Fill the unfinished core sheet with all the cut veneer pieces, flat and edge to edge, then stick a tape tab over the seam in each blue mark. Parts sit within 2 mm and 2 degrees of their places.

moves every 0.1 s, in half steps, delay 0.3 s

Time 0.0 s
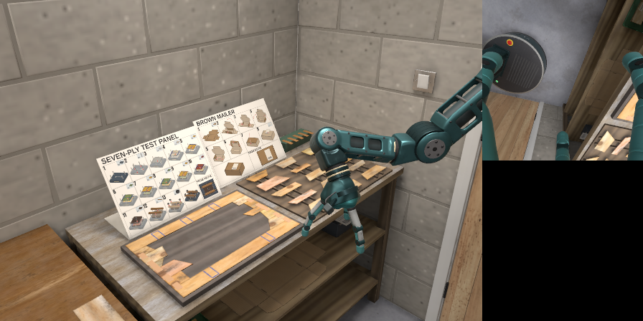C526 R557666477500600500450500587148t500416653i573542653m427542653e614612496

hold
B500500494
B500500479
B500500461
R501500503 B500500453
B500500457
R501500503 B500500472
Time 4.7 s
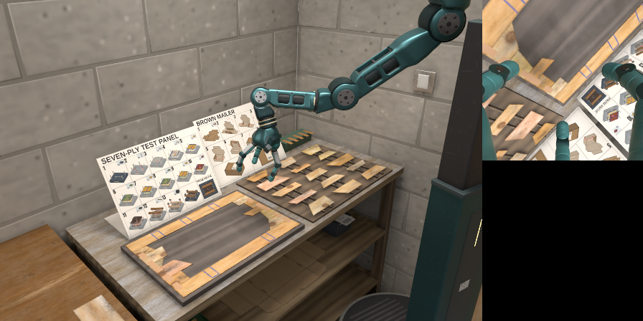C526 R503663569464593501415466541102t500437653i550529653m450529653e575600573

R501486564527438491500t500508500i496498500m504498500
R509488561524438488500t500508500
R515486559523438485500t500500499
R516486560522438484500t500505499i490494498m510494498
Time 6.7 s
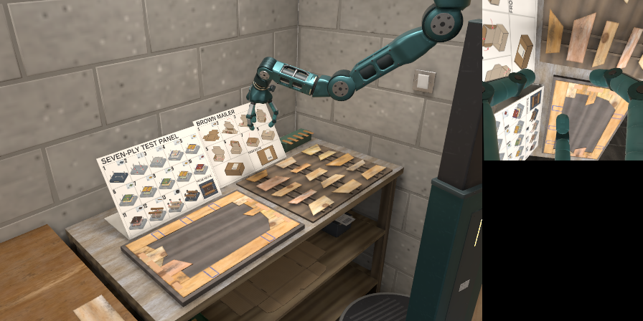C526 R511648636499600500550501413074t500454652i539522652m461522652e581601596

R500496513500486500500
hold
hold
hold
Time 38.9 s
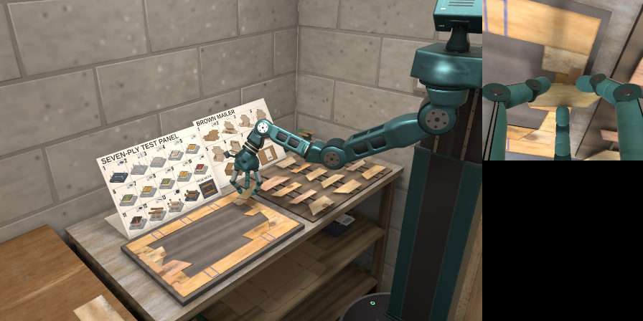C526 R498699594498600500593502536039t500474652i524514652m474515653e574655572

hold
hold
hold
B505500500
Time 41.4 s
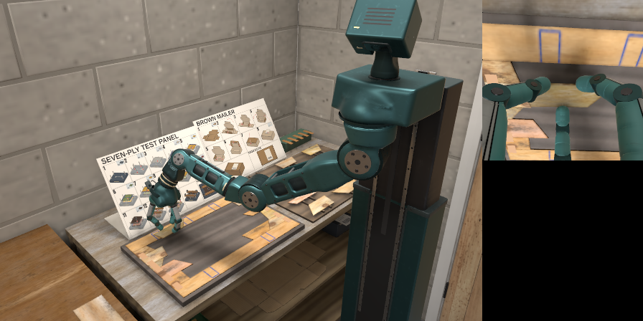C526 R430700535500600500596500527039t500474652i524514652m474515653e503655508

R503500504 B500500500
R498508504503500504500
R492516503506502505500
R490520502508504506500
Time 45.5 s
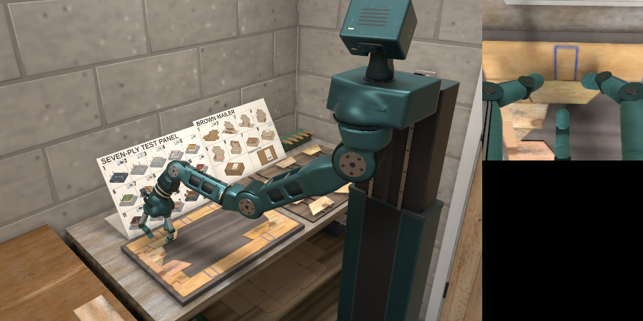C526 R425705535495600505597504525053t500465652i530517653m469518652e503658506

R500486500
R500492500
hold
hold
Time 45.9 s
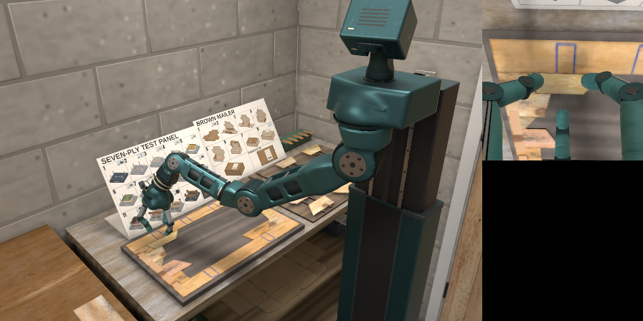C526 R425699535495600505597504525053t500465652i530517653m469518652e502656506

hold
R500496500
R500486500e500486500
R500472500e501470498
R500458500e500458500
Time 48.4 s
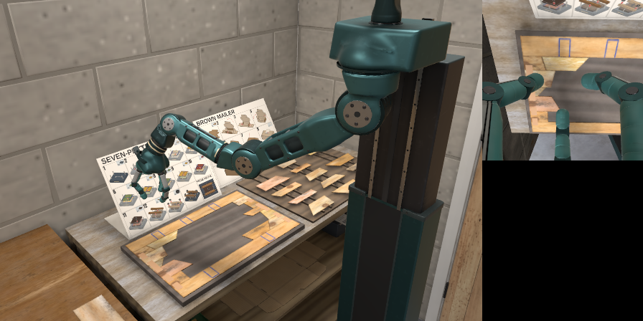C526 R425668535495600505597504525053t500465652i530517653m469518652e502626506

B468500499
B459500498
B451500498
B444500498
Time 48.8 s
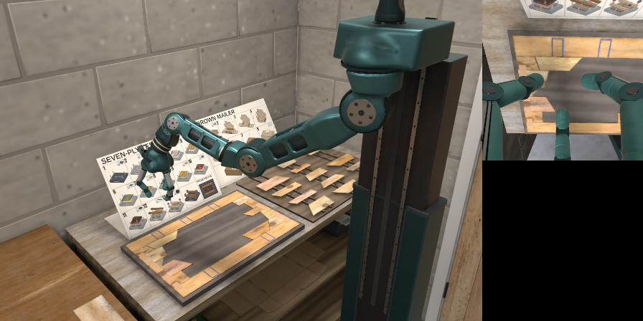C526 R431669541495600505597503525053t500465652i530517653m469518652e508626512

B439500498
B435500497
B432500497
B431500497
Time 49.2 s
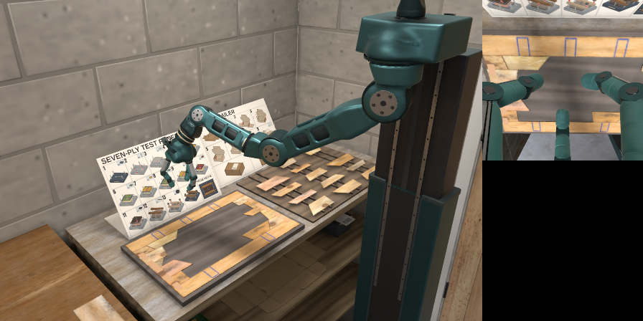C526 R450668558495600505597504524053t500465652i530517653m469518652e526626528

B432500497
B434500497
R499500497 B437500497
B441500497
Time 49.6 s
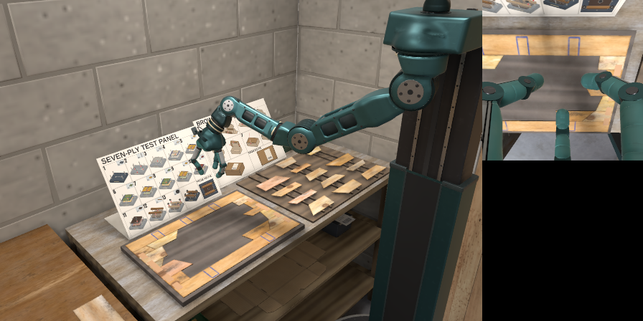C526 R470668576495600505597504523053t500465652i530517653m469518652e543626543

B447500498
B454500498
B462500499
B471500499
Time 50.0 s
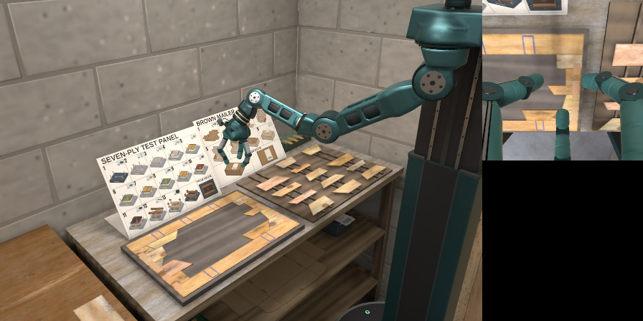C526 R493668597495600505597504523053t500465652i530517653m469518652e568626565

B481500499
B491500499
B498500493
B500500478
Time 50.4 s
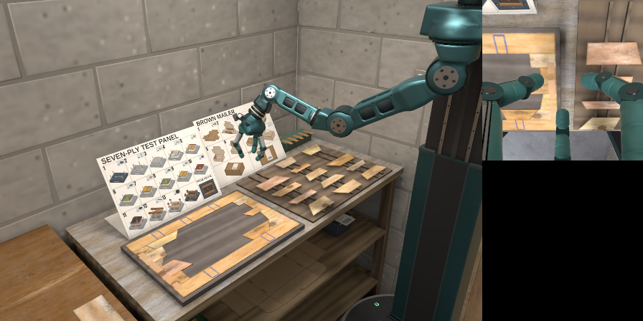C526 R503668606495600505597504522053t500465652i530517653m469518652e579626574

R500500500 B500500460
R502500505500502500500 B500500447
R505500507 B500500445
B500500451
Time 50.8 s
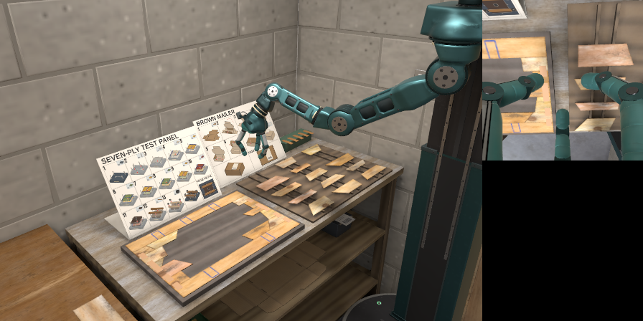C526 R507668615496600505599503516053t500465652i530517653m469518652e581626579

R499498497 B500500466
B500500485
R496500494
hold
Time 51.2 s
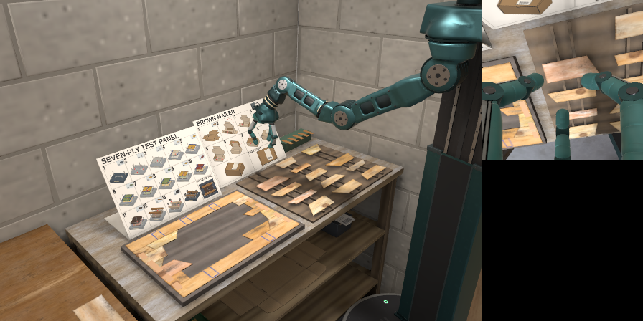C526 R518668637496600506600504501053t500465652i530517653m469518652e586626590

hold
hold
hold
R504502506504492502500t500495500i505503500m496502500
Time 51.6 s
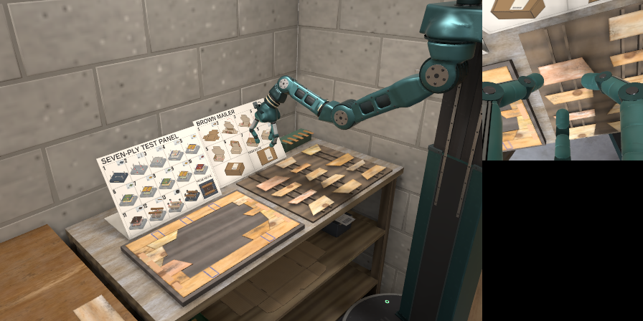C526 R518668636496600506600504501053t500465652i530517653m469518652e586626590

R508506511504480505500
R522510518507466504500
R535516525511452501500t500498500
R544518529513440500500
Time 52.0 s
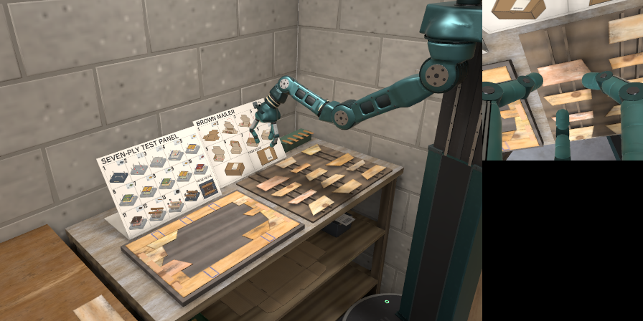C526 R519669638494600507600505508060t500462652i533519653m467519652e587627591

R545518530515436501500
R545518530516436499500
R545518530518436496500
R545518530519434494500
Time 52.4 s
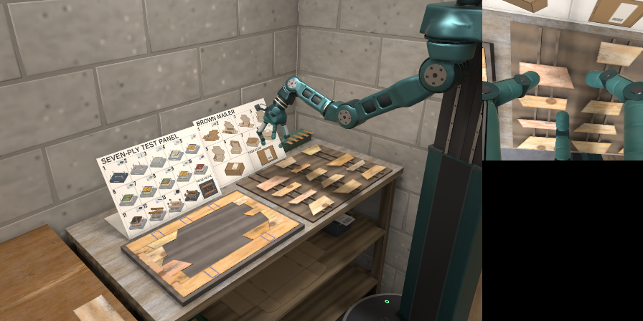C526 R526672643490599513591504542063t500460652i535520653m466520652e590627594

R545520530520434492500
R545518530522436491500
R544516532523438490500
R544518532522438487500
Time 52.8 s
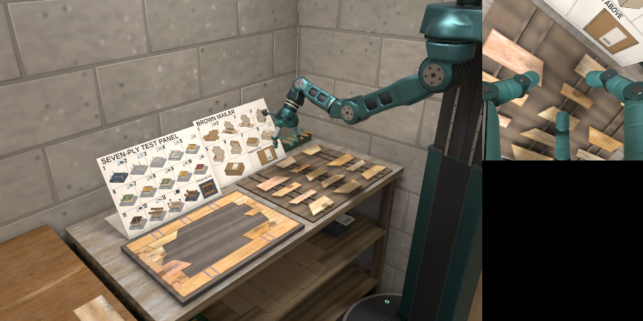C526 R537677650484596521555491583063t500460652i535520653m466520652e595625600

R544516532522438487500
R543516531525440486500
R543516534526440484500
R543516535527440482500
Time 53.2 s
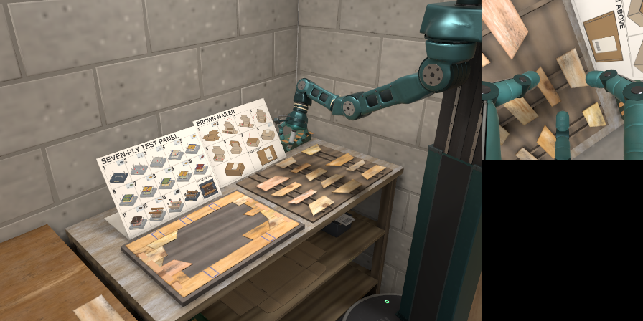C526 R546681657480593529511473596063t500460652i535520653m466520652e597623603

R543516534525440481500
R548518525523442478500
R555518515520442474500
R559516508515442472500
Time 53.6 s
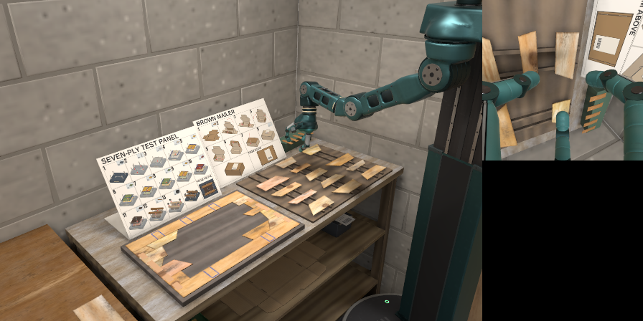C526 R556684665476590537465456583063t500460652i535520653m466520652e600625603

R561514504510442471500
R564516499507442470500
R565516491505442469500
R567516487502442470500
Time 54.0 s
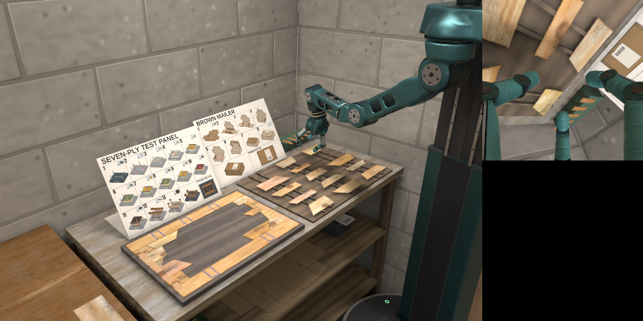C526 R569688668477590536426459554063t500460652i535520653m466520652e603631600

R567514487499440470500
R565512486498440472500
R565510486498440474500
R566510485498438474500
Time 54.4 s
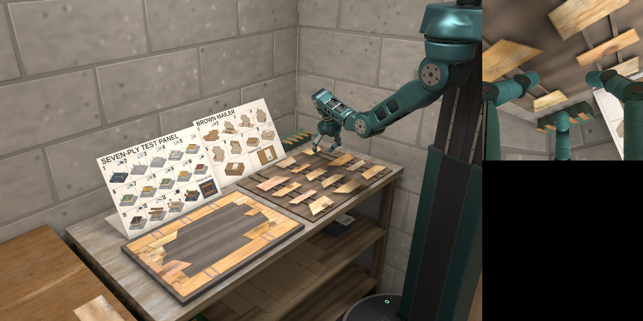C526 R583691666482594529404478514063t500460652i535520653m466520652e609640594

R566510485497438476500
R567512483496438478500
R570512482494438481500
R573514481491438482500
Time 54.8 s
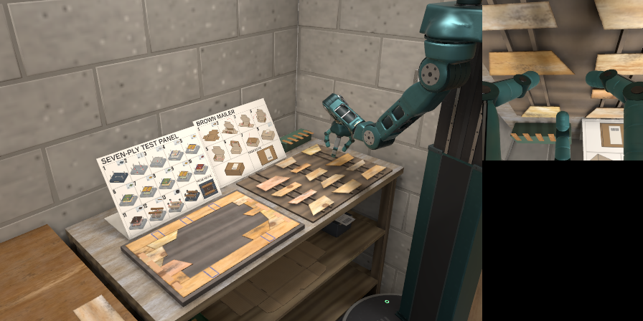C526 R598693663489597520405496469063t500460652i535520653m466520652e616648587

R574514479491438482500
R576516478491440486500
R581518478490440488500
R578522479491444491500
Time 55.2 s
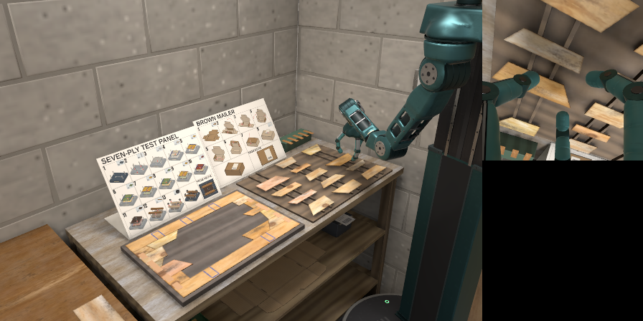C526 R614696658495599511429504430063t500460652i535520653m466520652e625655579

R570526482492452494500
R552528486493468496500
R530526490494482499500
R512516495496492500500
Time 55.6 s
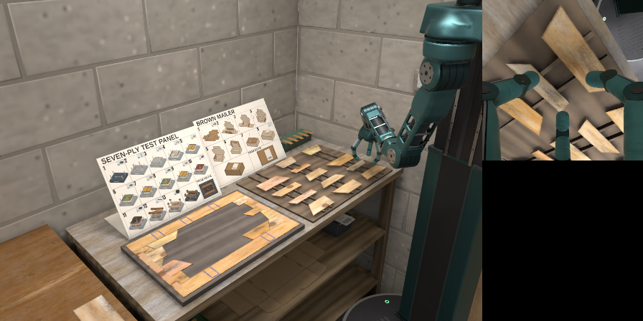C526 R630701654499600503463502407063t500460652i535520653m466520652e634659572

hold
hold
hold
R500508500
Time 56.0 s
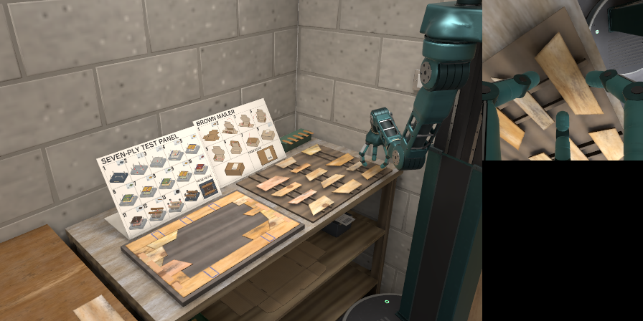C526 R634704653500600499471499404063t500460652i535520653m466520652e636659572

R499516502
R499520502
R499520502
R500518500
R503514499
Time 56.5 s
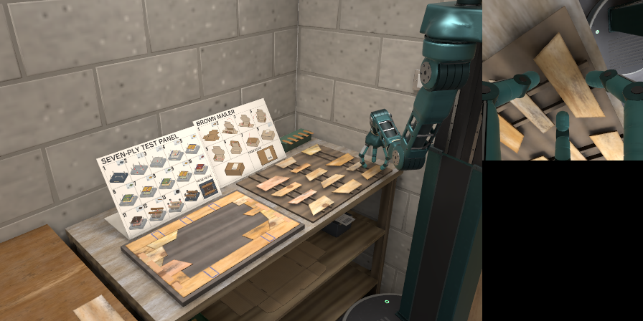C526 R634707653500600499471499404063t500460652i535520653m466520652e636659571

R503508499
hold
hold
Rt500503500i497498500m502499500
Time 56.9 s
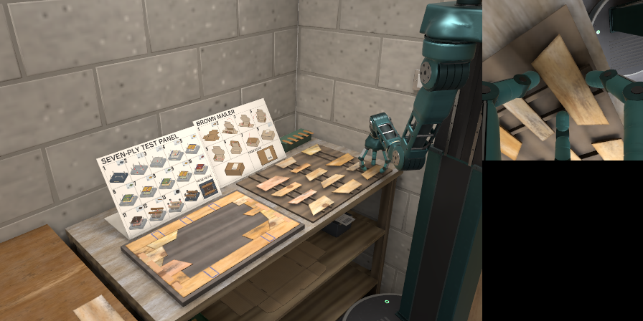C526 R634710653500600499471499404063t500460652i535520653m466520652e636659571

Rt500508500i492496500m507496500
Rt500512500i489494500m510494500
Rt500512500i489494500m510494500
Rt500501499i497498499m502499499
Rt500502498i494496497m504497497
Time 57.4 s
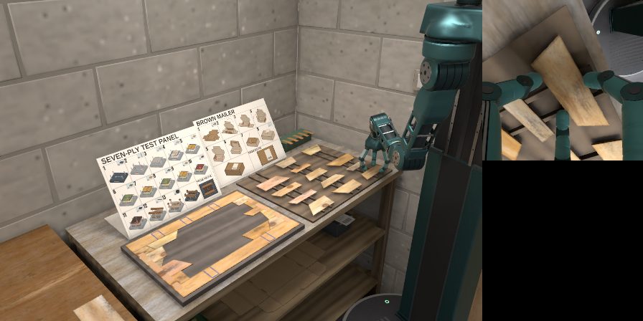C526 R634710653500600500471499404051t500467653i529517653m470517653e636659571

hold
Rt500501499
hold
R498496499m504498499
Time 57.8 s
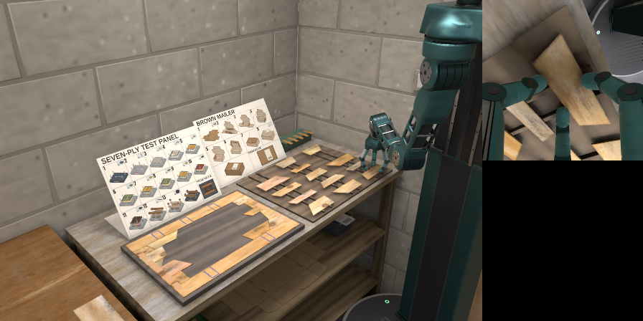C526 R634710653500600499471499404048t500470652i530517653m472516652e636659571

R500488500
R500476500
R500466500
R499462502
R499464502
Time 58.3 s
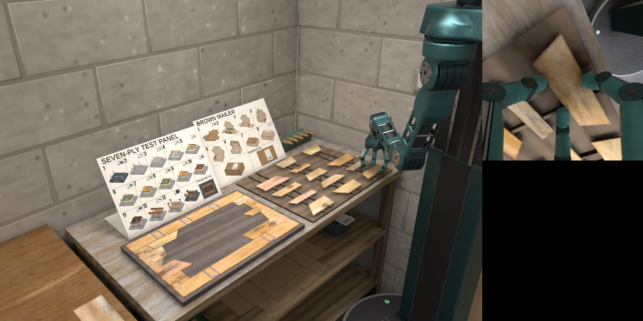C526 R634708653500600500471499404048t500469651i530517653m472516652e636659571

R500472500
R500480500
R500490500
hold
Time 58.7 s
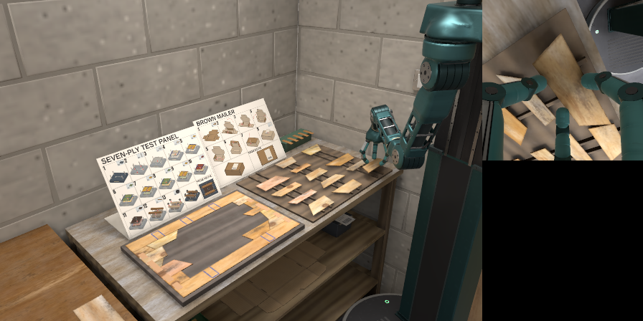C526 R634700653500600500471500404048t500469651i530517653m472516652e636659573

hold
B500500504
B500500517
B500500536
R498500499 B500500552
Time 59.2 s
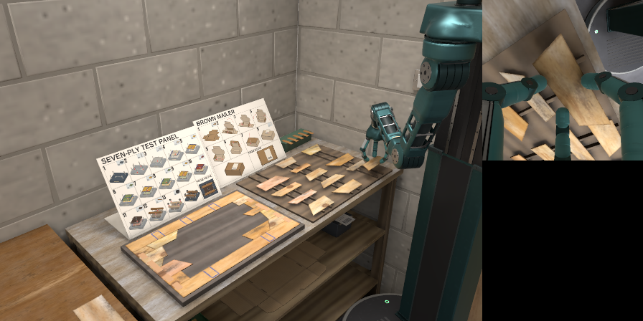C526 R634699653500600500471499404048t500469651i530517653m472516652e636659573

R498500499501498498500 B500500560
R498500499 B500500561
R498500499500500500500 B500500556
B500500544
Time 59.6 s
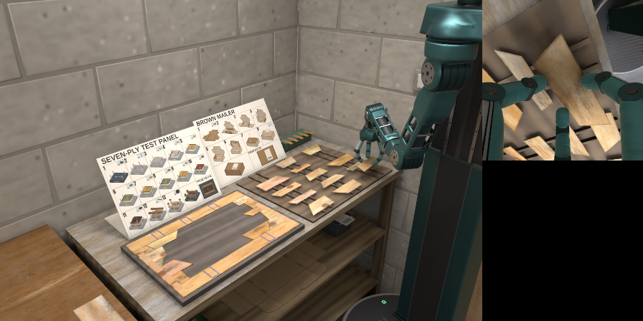C526 R622699650500600499483499402048t500469651i530517653m472516652e633659570

R502498501 B500500527
B502500509
R502500501 B509500500
B521500498
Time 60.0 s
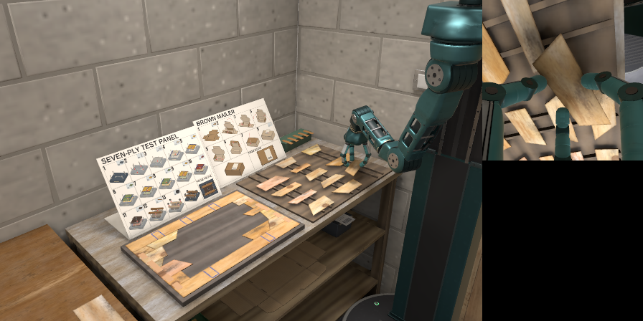C526 R609699644500600500497500400048t500469651i530517653m472516652e631659567

R497500496 B533500499
B544500500
B553500500
B559500500
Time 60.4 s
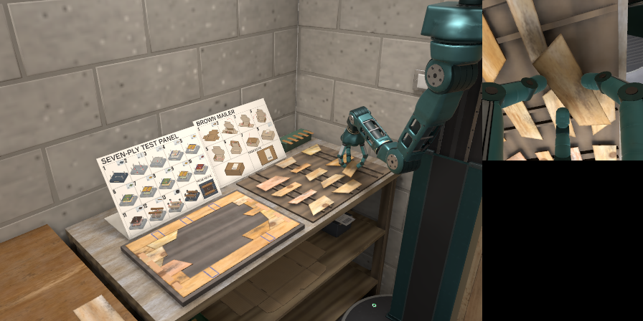C526 R605699641500600499499499400048t500469651i530517653m472516652e627659564

B564500500
B565500501
B565500501
B561500501
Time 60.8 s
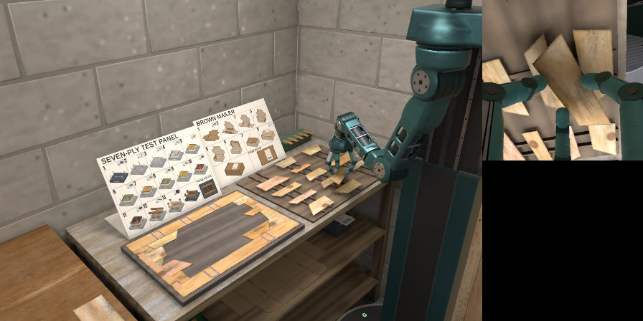C526 R586699623500600500499500400048t500469651i530517653m472516652e607659544

B555500500
B548500500
B538500500
B526500500
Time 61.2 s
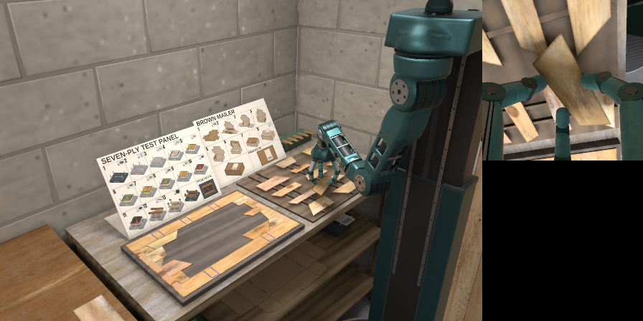C526 R566699604500600500499500400048t500469651i530517653m472516652e588659525

B514500500
hold
hold
hold
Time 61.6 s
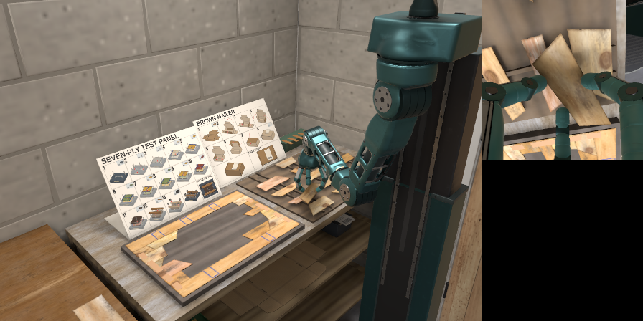C526 R555699593500600500499500400048t500469651i530517653m472516652e579659517

hold
hold
R489496487
R476492476500502500500
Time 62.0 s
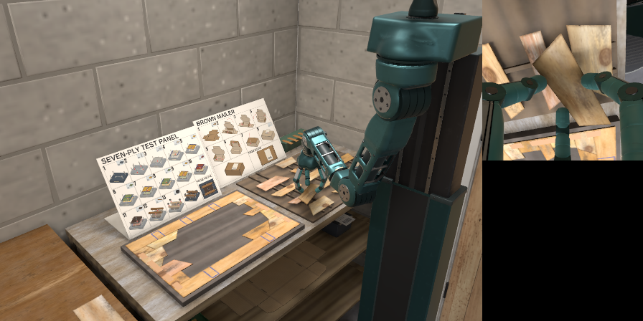C526 R556699594500600500499499400048t500469651i530517653m472516652e579659517

R456492459498504499500
R438494446498506499500
R426496435498506499500
R419496429498506499500
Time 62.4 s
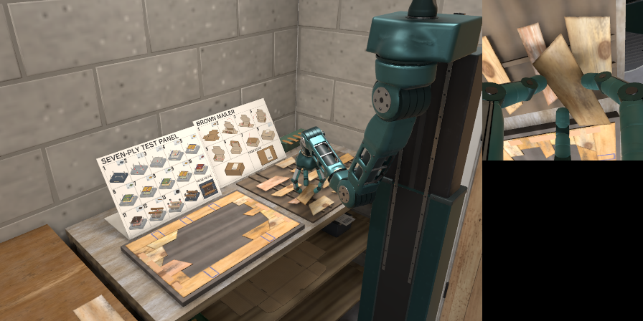C526 R552698590500600500498500400048t500469651i530517653m472516652e577659515

R418496427496506498500
R418498427496506498500
R418498428498506499500
R418498428498506499500
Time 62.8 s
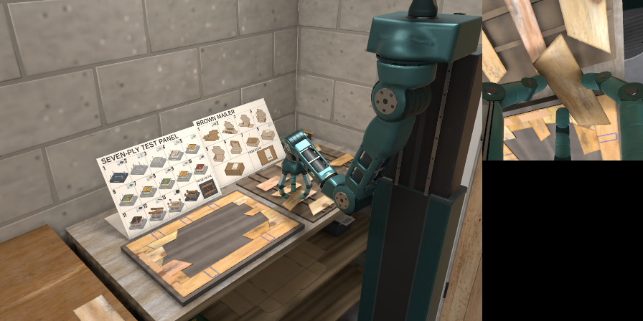C526 R536697576501600499493499400048t500469651i530517653m472516652e572660509

R416500428496506498500
R417502426496508498500
R418502427498510499500
R419504425498512499500
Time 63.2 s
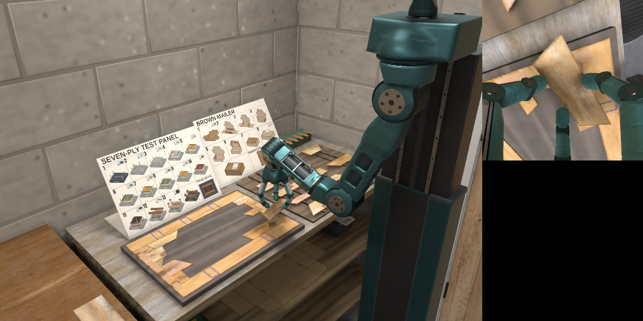C526 R518697560502600498489498401048t500469651i530517653m472516652e564658506

R421508426498514499500
R423512427496514498500
R427518431496516498500
R437524439498514499500
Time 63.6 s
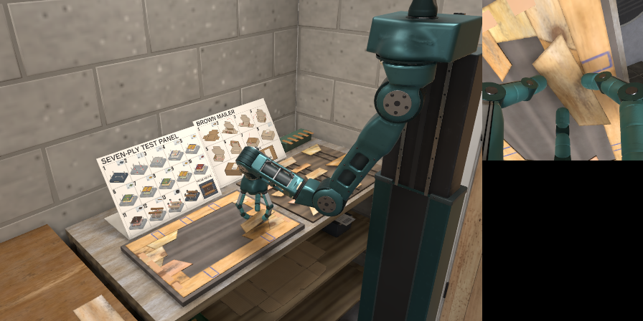C526 R502697546503600497482497402048t500469651i530517653m472516652e556656504

R458528458500510500500
R478526477500506500500
R491514491
hold
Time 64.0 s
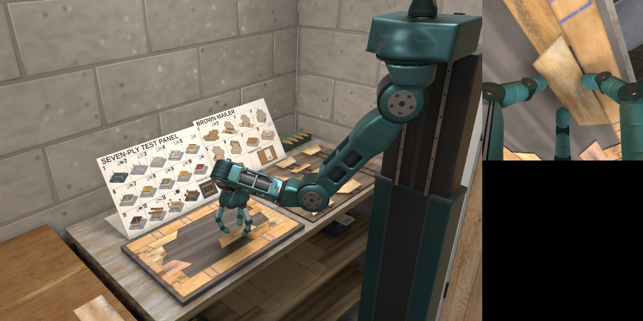C526 R486702529505600495470497405048t500469651i530517653m472516652e541648499

hold
R504508502499500502500
R505514503
R505516503
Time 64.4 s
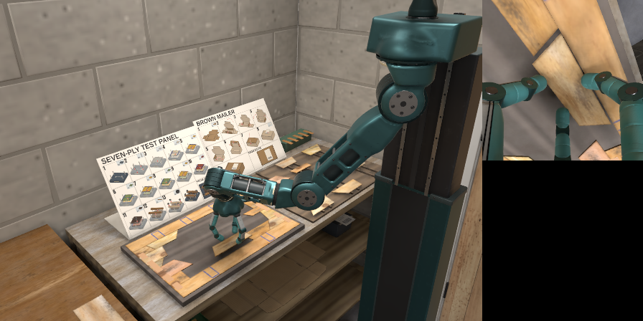C526 R484705528505600495468497405048t500469651i530517653m472516652e540648499

R502516501
R500514500
R498510499
hold
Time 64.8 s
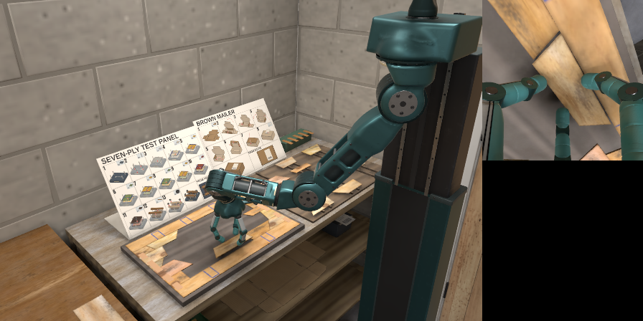C526 R485708528504600495468496405048t500469651i530517653m472516652e541648499

hold
R500500500t500499500i496498498m501499499
Rt500495501i501500499m497502500
Rt500492501i504502500m494503501
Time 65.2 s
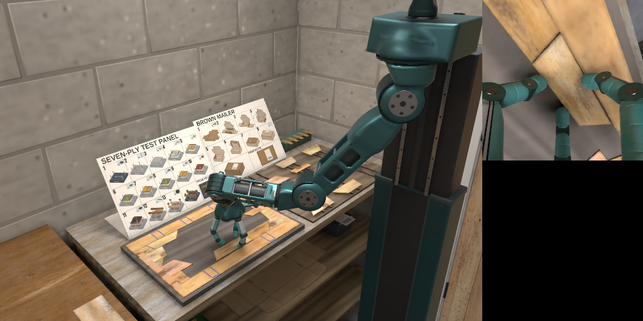C526 R485709528504600495468496405048t500469651i530517653m472516652e541648499

Rt500492501i505503500m494503501
hold
Rt500498500i502501500
hold
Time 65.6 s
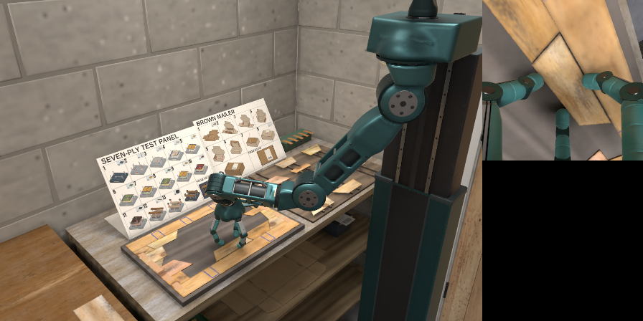C526 R485710528504600495468496405056t500464652i531518652m469518652e541648499

hold
R504500497
R507500495
R506500492
R505500494
R505500496
